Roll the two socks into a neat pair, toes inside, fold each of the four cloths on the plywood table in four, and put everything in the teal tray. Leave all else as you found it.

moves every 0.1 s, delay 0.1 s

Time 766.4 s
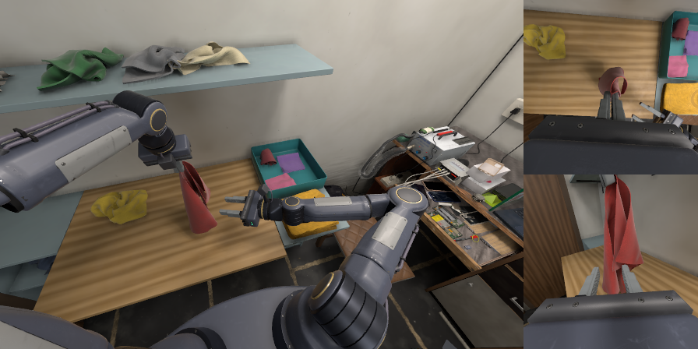C547 R465634339404518520520500598041e599613326 L437600348492595530596499527002e419535255

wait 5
L500499499500499500500
L500499498497498499500
L500499498494498498500
L500499498494498498500
L500500498494498498500
L500500498493498498500
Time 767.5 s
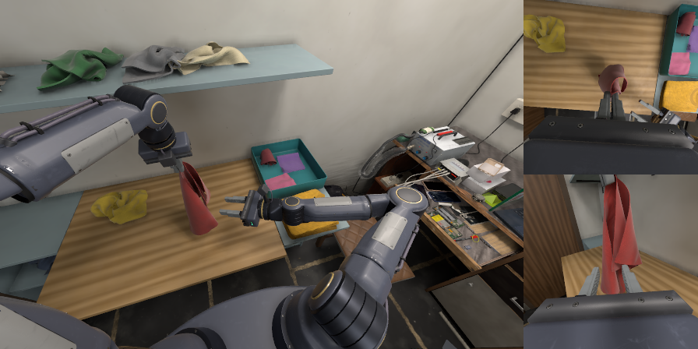C547 R465634339404518520520500598041e599613326 L437600348494597523595499530002e420536258

L500499498493497498500
L499499498493497498500
L500499498494498498500
L500500498494498498500
L500499498494498498500
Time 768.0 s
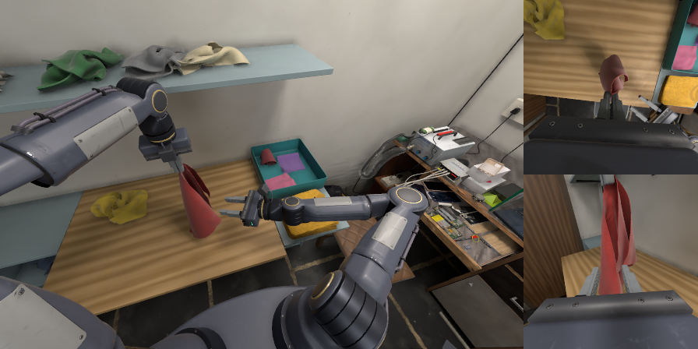C547 R465634339404518520520500598041e599613326 L437600347497599511594500534002e420538264

hold
L500499499498499499500
hold
L499500499
hold
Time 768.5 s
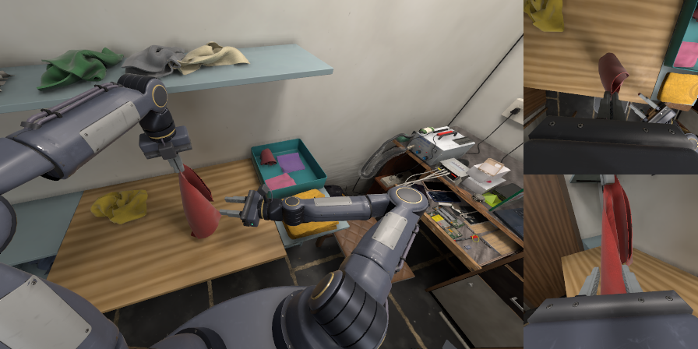C547 R465634339404518520520500598041e599613326 L437600347499600505593500536002e421539268

hold
hold
hold
hold
hold
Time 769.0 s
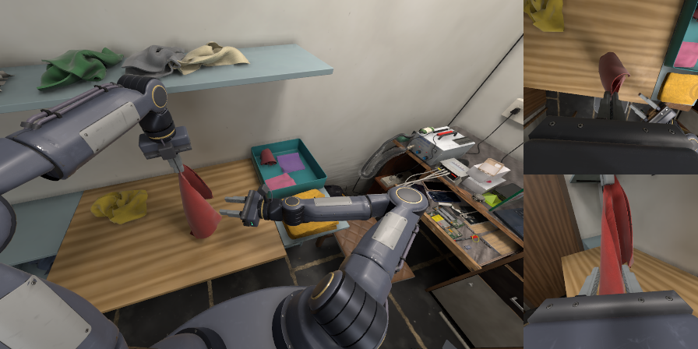C547 R465634339404518520520500598041e599613326 L437600347498600505593500536002e421539268

hold
hold
hold
hold
hold
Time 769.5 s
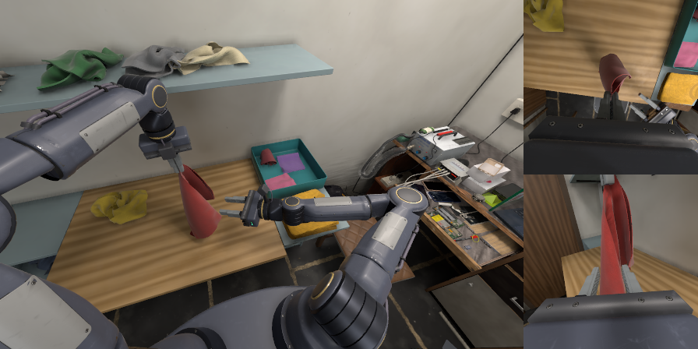C547 R465634339404518520520500598041e599613326 L437600347498600505593500536002e421539268

hold
hold
hold
hold
hold
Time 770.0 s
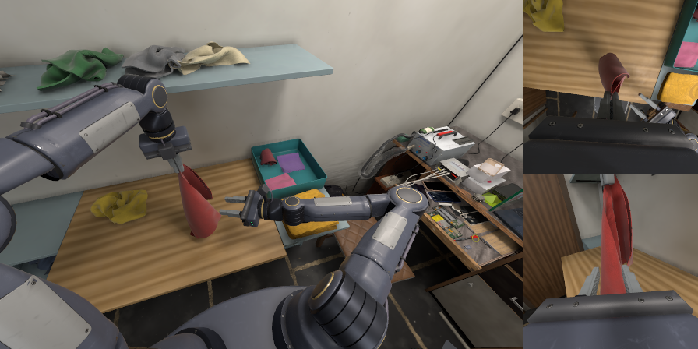C547 R465634339404518520520500598041e599613326 L437600347498600505593500536002e421539268

hold
hold
hold
hold
hold
